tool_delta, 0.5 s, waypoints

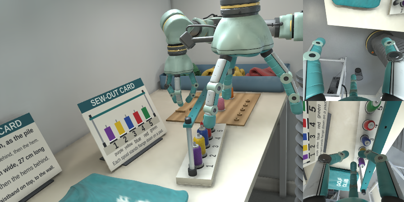R 62 314 1007, 0 100 0, 73 0 -68, 28, tips 0 -22 146, 19 11 146, -19 11 147. L 135 185 523, 0 100 0, -13 0 99, 142, tips 0 82 147, 71 -41 147, -71 -41 147. Camera 506, -3 29 96, 99 11 0

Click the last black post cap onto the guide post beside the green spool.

R664370552500500481500t500501500i500499500m500500499 L500501500500500500500
